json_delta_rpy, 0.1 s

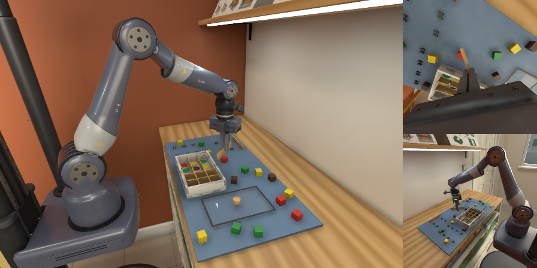R 527 112 98, -3 -3 -100, 68 -73 0, 3. Base. Camera 250 -600 509, 23 88 -42, 96 -27 -5

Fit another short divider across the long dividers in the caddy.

{"arm": {"position": {"x": -11.1, "y": -1.1, "z": 0.3}, "rotation": {"roll": -0.5, "pitch": 0.2, "yaw": -3.8}, "grip": 0.00}}
